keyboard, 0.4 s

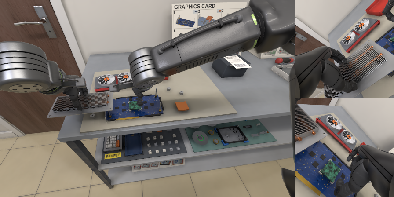R -37 328 334, 0 100 -1, -23 1 97, 31, tips 13 9 91, 13 69 92, 5 37 62, -8 34 56, -18 33 50. L -213 297 291, 1 100 0, 15 0 -99, 53, tips 13 -6 105, 20 -72 106, 5 -72 105, -9 -35 47, -18 -35 43. Base. Camera 386, 0 71 71, 100 0 0

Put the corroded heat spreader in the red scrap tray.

R> a6 f3 e2 x1 L> a9 s2 x15
